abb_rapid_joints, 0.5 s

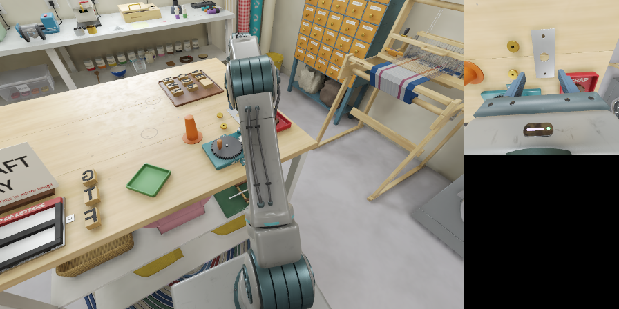R joints 12 45 -11 60 8 76 -29, 660 -192 79, -1 0 -100, 13 -99 0, 68. Torso joints 415. Base. Head -23 47. Camera -18 119 568, 63 -26 -73, -38 -92 0
MoveAbsJ [11.9,45.3,-11.0,60.1,7.7,76.3,-29.2], vmax, fine, tool0;
g_MoveTo 67.7;
Set_torso [415.2];
Set_base [0.0,0.0,0.0];
Set_head [-22.6,47.3];

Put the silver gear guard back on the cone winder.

MoveAbsJ [12.3,51.0,-10.6,58.3,8.3,72.0,-28.0], vmax, fine, tool0;
Set_head [-22.5,47.2];
